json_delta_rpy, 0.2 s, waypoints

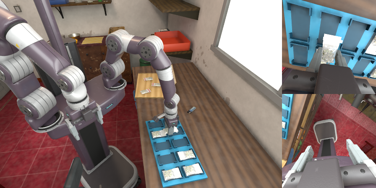R 262 -98 323, 0 0 -100, 0 -100 0, 94. L 387 284 65, 0 1 -100, 83 -55 -1, 38. Base. Camera 696 -228 785, -57 55 -61, 72 69 -4

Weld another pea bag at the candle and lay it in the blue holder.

{"right": {"position": {"x": -0.2, "y": 0.2, "z": 0.0}, "rotation": {"roll": 0.1, "pitch": 0.0, "yaw": 0.0}}, "left": {"position": {"x": 27.9, "y": -48.4, "z": -0.2}, "rotation": {"roll": -0.5, "pitch": -0.2, "yaw": -0.6}, "grip": 0.34}}
